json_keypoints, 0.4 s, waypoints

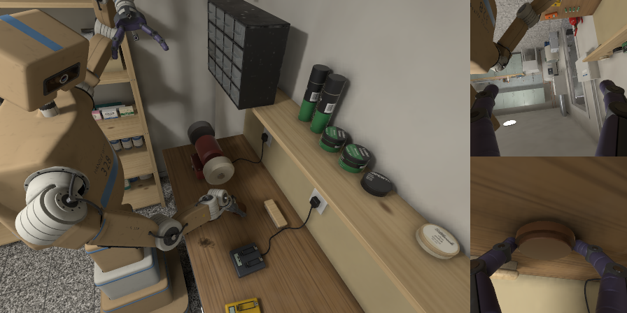R 562 -91 19, 52 19 -83, -34 94 0, 69, tips 0 -48 146, 0 38 146. L 271 117 701, 8 -87 -50, 99 4 9, 126, tips 0 75 146, 0 -74 147. Camera 246 -656 958, 32 66 -68, 92 -38 7
{"right": {"points": [499.8, -113.4, 119.3, 577.7, -132.9, 19.5, 547.1, -48.8, 19.3], "thumb": [0.0, -47.6, 146.0], "index": [0.0, 38.5, 146.2]}, "left": {"points": [262.0, 220.4, 760.7, 344.2, 119.3, 708.1, 198.8, 113.8, 694.5], "thumb": [0.0, 74.6, 146.0], "index": [0.0, -74.1, 146.5]}}

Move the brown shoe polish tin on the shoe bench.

{"right": {"points": [460.2, -144.8, 142.6, 535.0, -160.4, 42.8, 512.1, -89.4, 42.5], "thumb": [0.0, -30.6, 144.7], "index": [0.0, 13.3, 140.7]}, "left": {"points": [261.2, 219.7, 761.0, 343.4, 118.7, 708.4, 198.1, 113.3, 694.6]}}
